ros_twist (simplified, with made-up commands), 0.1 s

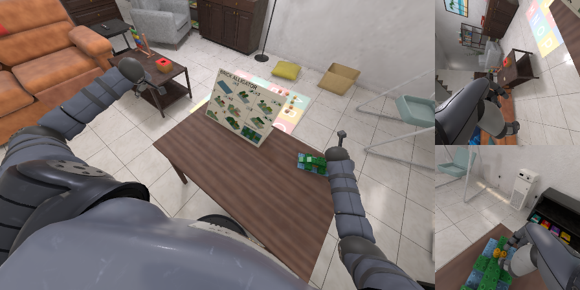R 611 -395 74, 38 2 -93, 3 -100 -1, 10, tips 16 29 124, 16 62 126, 6 45 63, -10 43 56, -22 42 51. L 513 560 301, -11 57 -82, -98 -19 0, 34, tips 15 -13 124, 15 -80 125, 6 -44 74, -10 -40 66, -21 -39 59. Base. Camera 115 26 731, 50 20 -84, 37 -93 0

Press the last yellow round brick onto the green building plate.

right_twist: {linear: {x: -0.045, y: 0.015, z: 0.164}, angular: {x: 0.00, y: 0.00, z: 0.00}}
right_gripper: {position: 0.032}
right_thumb: {thumb_x: -0.005, thumb_y: -0.084, thumb_z: 0.000}
right_index: {index_x: -0.005, index_y: 0.081, index_z: 0.000}
right_middle: {middle_x: 0.000, middle_y: -0.005, middle_z: 0.021}
right_ring: {ring_x: 0.000, ring_y: -0.001, ring_z: 0.012}
right_little: {little_x: 0.000, little_y: -0.001, little_z: 0.016}
left_twist: {linear: {x: 0.000, y: 0.000, z: 0.000}, angular: {x: 0.00, y: 0.00, z: 0.00}}
left_gripper: {position: 0.034}
left_thumb: {thumb_x: 0.000, thumb_y: 0.000, thumb_z: 0.000}
left_index: {index_x: 0.000, index_y: 0.000, index_z: 0.000}
left_middle: {middle_x: 0.000, middle_y: 0.000, middle_z: 0.000}
left_ring: {ring_x: 0.000, ring_y: 0.000, ring_z: 0.000}
left_little: {little_x: 0.000, little_y: 0.000, little_z: 0.000}
cmd_vel: {linear: {x: 0.000, y: 0.000}, angular: {z: 0.00}}
